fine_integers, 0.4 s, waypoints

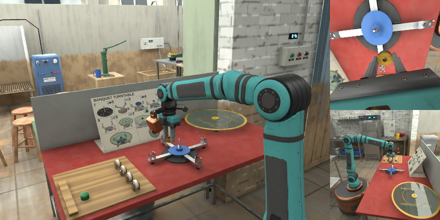R 649 174 119, 0 0 -100, -95 -33 0, 39. Camera -443 540 626, 91 -29 -30, -31 -95 -3
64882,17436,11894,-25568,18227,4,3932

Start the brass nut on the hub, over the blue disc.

68193,11157,11442,-25800,18007,-93,3289
